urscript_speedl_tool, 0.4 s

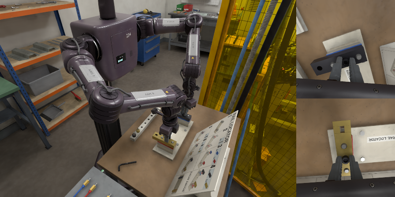R 99 672 538, 0 100 1, 53 -1 85, 15. L 216 670 730, 0 100 0, 56 0 -83, 15. Base. Camera 772, 0 61 79, 100 0 0

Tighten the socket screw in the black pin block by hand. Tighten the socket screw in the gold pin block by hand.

speedl(in_tool([0.002, 0.001, -0.003, 0.00, 0.00, 0.00]), a=5) # right
rq_move(255) # right
speedl(in_tool([0.000, -0.002, 0.002, 0.00, 0.00, 0.00]), a=5) # left
rq_move(255) # left
set_base([0.000, 0.000, 0.000])
